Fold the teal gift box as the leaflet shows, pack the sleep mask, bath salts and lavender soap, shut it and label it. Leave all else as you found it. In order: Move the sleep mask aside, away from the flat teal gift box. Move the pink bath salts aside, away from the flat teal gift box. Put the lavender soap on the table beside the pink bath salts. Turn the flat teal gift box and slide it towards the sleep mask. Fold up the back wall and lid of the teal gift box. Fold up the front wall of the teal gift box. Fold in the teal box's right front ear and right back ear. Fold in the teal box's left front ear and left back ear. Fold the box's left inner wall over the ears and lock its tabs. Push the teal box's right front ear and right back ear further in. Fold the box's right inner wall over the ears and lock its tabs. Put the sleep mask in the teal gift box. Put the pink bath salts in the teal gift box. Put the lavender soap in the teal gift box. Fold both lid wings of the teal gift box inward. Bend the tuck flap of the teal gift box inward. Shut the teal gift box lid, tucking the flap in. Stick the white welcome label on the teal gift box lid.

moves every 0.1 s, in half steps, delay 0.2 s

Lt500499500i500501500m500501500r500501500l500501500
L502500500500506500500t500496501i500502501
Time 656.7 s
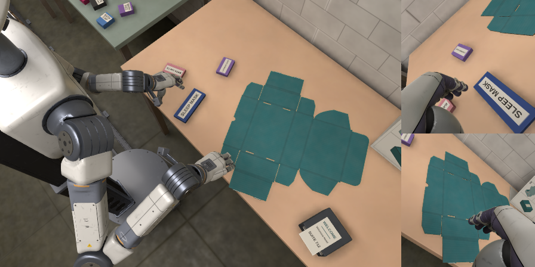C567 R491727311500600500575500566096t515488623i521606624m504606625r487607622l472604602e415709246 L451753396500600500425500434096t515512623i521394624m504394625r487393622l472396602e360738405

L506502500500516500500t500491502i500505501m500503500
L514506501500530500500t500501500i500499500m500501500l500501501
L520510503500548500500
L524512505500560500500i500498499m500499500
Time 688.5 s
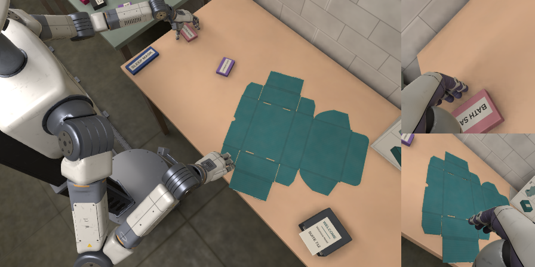C567 R491727311500600500575500566096t515488623i521606624m504606625r487607622l472604602e415709246 L463777494500600500415500448096t515508624i521395624m504398625r487398622l472401605e366716452

L515434481500510500500i500503501
L532434464500520500500i500503501
L545438445500530500500
L560438430500538500500
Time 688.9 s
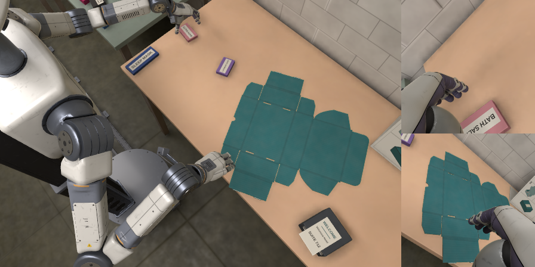C567 R491727311500600500575500566096t515488623i521606624m504606625r487607622l472604602e415709246 L465765492500600500412500452096t515509624i521397625m504398625r487398622l472400605e365714455

L564440424500542500500
L566442422500544500500
L566442422500544500500
L567440420498544500500
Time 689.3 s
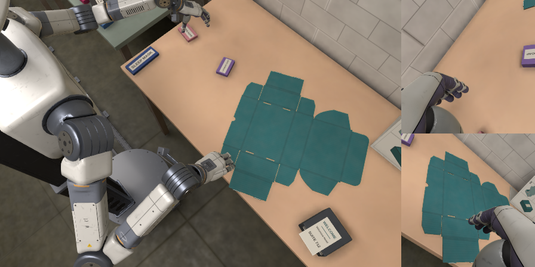C567 R491728311500600500575500566096t515488623i521606624m504606625r487607622l472604602e415709246 L476753479500600500403500475096t515509624i521398625m504398625r487398622l472400605e371710456

L567440420498544500500
L566440422500544500500
L566442422500544500500
L564442424500542500500
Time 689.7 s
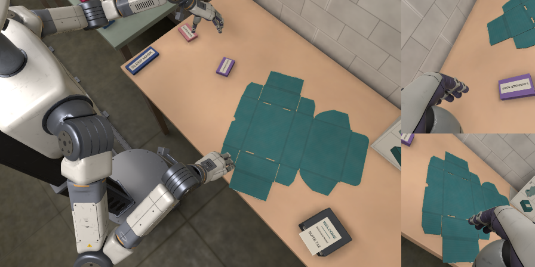C567 R491727311500600500575500566096t515488623i521606624m504606625r487607622l472604602e415709246 L489742463500600500400500505096t515509624i521398625m504398625r487398622l472400605e384705455

L562444426500540500500
L552452437500534500500
L537466456500524500500
L523480475500514500500
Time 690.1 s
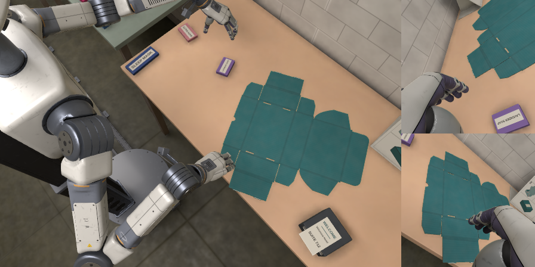C567 R491727311500600500575500566096t515488623i521606624m504606625r487607622l472604602e415709246 L502730449500600500406500533096t515509624i521398625m504398625r487398622l472400605e398696450

hold
hold
hold
L500500500
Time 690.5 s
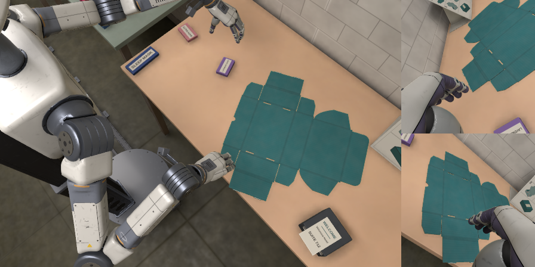C567 R491727311500600500575500566096t515488623i521606624m504606625r487607622l472604602e415709246 L506727444500600500409500542096t515509624i521398625m504398625r487398622l472400605e406691447

hold
R500508500e500508500 L500508500e498502504
R500520500e500520500 L500520500e498516504
R500536500e500536500 L500536500e500532504
R500548500e498546500 L500548500e500546500
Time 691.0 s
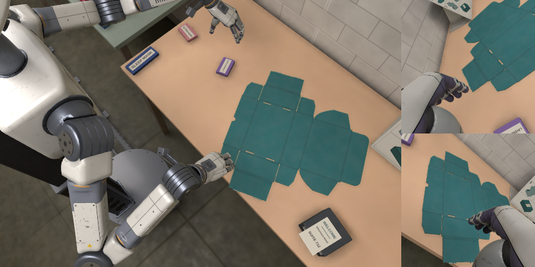C567 R491728311500600500575500566096t515488623i521606624m504606625r487607622l472604602e415709246 L506728444500600500409500542096t515509624i521398625m504398625r487398622l472400605e405691447

R500558500e494550502 L500558502e500552498
R500558500e494548502 L500558502e500552498
R500550500e498546500 L500552500e500548498
R500546500e500546500 L500546500e500546500
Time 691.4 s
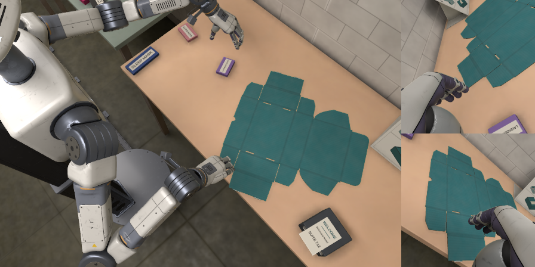C567 R491738311500600500575500566096t515488623i521606624m504606625r487607622l472604602e414717246 L506738444500600500409500542096t515509624i521398625m504398625r487398622l472400605e405699447

R500544500e502546500 L500544500e500546500
R500544500e502546500 L500544500e500546500
R500546500e500546500 L500546500e500546500
R500546500e500546500 L500546500e500544500
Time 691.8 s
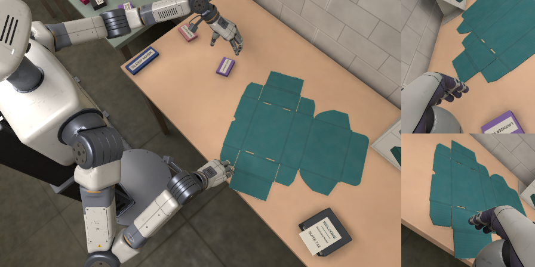C567 R491749311500600500575500566096t515488623i521606624m504606625r487607622l472604602e414729247 L506748444500600500409500542096t515509624i521398625m504398625r487398622l472400605e405711447

R500544500e502546500 L500544500e500544500
R500544500e502546500 L500544500e500546500
R500540500e504544498 L500540500e500544502
R500530500e508540498 L500530500e500538502
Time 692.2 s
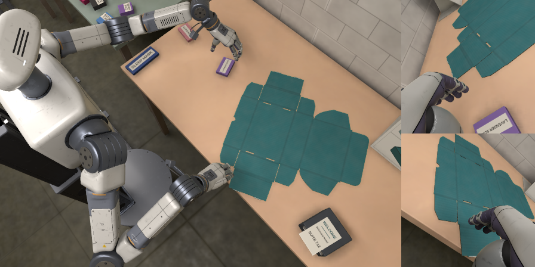C567 R491758311500600500575500566096t515488623i521606624m504606625r487607622l472604602e414738247 L506757444500600500409500542096t515509624i521398625m504398625r487398622l472400605e405720447

hold
hold
hold
hold
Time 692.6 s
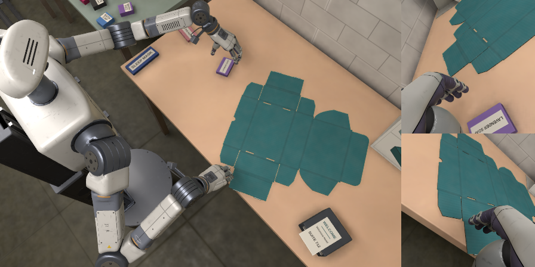C567 R491761311500600500575500566096t515488623i521606624m504606625r487607622l472604602e415743246 L506761444500600500409500542096t515509624i521398625m504398625r487398622l472400605e405725447

hold
hold
L500512500t500494500i500506500m500505500r500504500l500505502
L500526498500502500500
L500546498498504500500t500495500i500505500m500505500r500504500l500505502
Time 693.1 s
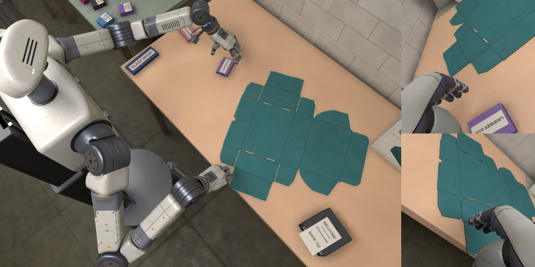C567 R491761311500600500575500566096t515488623i521606624m504606625r487607622l472604602e415743246 L506761444500600500409500542096t515509624i521398625m504398625r487398622l472400605e405724447

L500560498498504500500t500495500i500505500m500505500r500504500l499506502
L500564500500504500500t500494500i500505500m500505500r500504500l499506501
L500560500t500494500i500505500m500505500r500504500l499503500
L500546500t500494500i500505500m500505500r500504500l499499499
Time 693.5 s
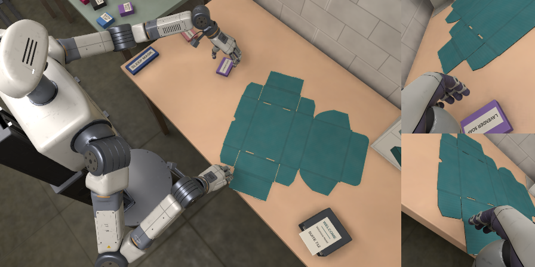C567 R491761311500600500575500566096t515488623i521606624m504606625r487607622l472604602e415743246 L506768444500600499410500543082t515502624i521405625m504404625r487403622l473411609e405727445

L498536500t500494500i500505500m500505500r500504500l499497498
L500520500t500494500i500505500m500505500r500504500l499497498
Lt500495500i500505500m500505500r500504500l499497498
Lt500495500i500505500m500505500r500504500l499492498
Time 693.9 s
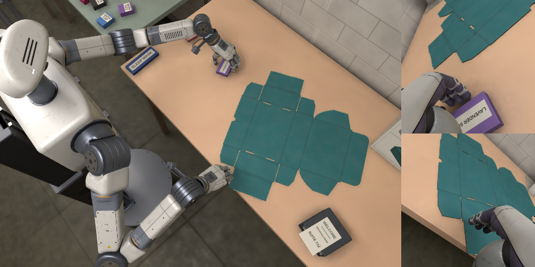C567 R491761311500600500575500566096t515488623i521606624m504606625r487607622l472604602e415743246 L506778444500600500410500544067t515494624i521412625m504411625r487408622l473417611e405730443

Lt500495500i500505500m500505500r500504500
Lt500496500i500505500m500505500r500505500
Lt500496500i500505500m500505500r500505500
Lt500501500i501500500m500505500r500505500
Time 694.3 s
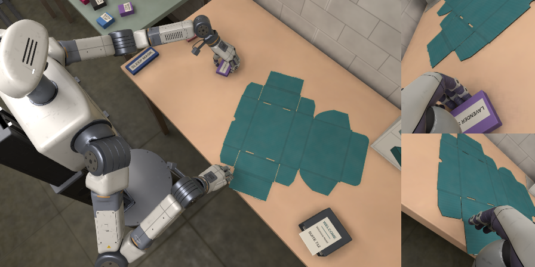C567 R491761311500600500575500566096t515488623i521606624m504606625r487607622l472604602e415743246 L506779444500600500410500544055t515488624i521418625m504417625r487413622l472412610e406730443

Lt500497500i500501500m500501500r500508500
Lt501490499i500504499
Lt501482498i500508499m500502499
Lt501481497i500509499m500503499r500502499l500501500
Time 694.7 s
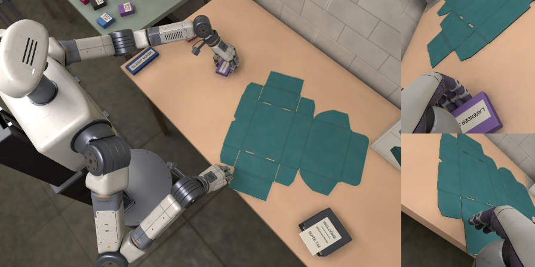C567 R491761311500600500575500566096t515488623i521606624m504606625r487607622l472604602e415743246 L506779444500600500410500544053t515488624i521420625m504420625r487420622l472410609e406730443

Lt500482497i500510499m500505499r500503499
hold
L500496500r500503500l500502500
L500486500
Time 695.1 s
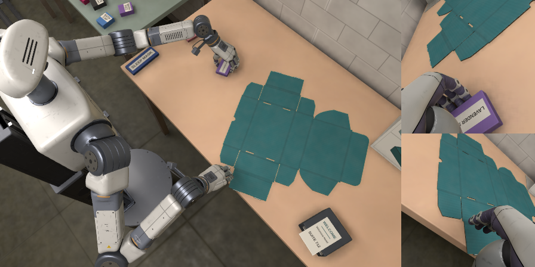C567 R491761311500600500575500566096t515488623i521606624m504606625r487607622l472604602e415743246 L506779444500600500410500544050t516486624i521420625m504420625r487421622l472411609e406730443

L500470500
L500454500
L495448512t499483497l500501500
L486452531
